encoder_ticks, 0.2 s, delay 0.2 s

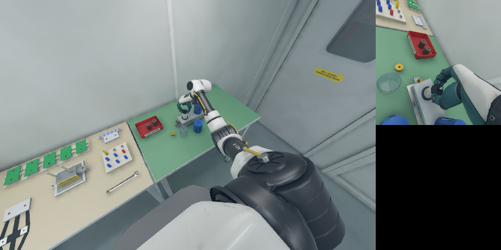R joints 35 27 72 48 -82 -43, 568 -371 119, 0 0 -100, 80 61 -1, 24, tips 16 28 124, 24 66 125, 5 69 125, -10 43 56, -22 42 51. Torso joints 453. Base. Head -34 50. Camera 54 -48 701, 53 -36 -77, -56 -83 0
2445,2354,2869,2599,1115,1555,24,16,28,124,24,66,125,5,69,125,-10,43,56,-22,42,51,453,0,0,2048,1659,2617

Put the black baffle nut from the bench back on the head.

2347,2250,3012,2171,1198,2149,9,16,51,117,23,57,122,6,56,120,-10,42,56,-21,42,51,453,0,0,2048,1659,2617
